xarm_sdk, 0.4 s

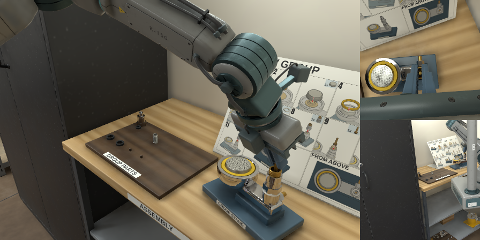R 716 -53 158, 48 13 -87, 27 -96 0, 6. Camera 412 -429 468, 26 85 -45, 96 -29 0
arm.set_servo_cartesian([715.8, -52.7, 158.1, 179.8, -29.7, 15.8])
arm.set_gripper_position(47)

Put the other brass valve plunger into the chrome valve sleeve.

arm.set_servo_cartesian([715.2, -52.3, 157.6, 179.7, -29.7, 15.8])
arm.set_gripper_position(0)
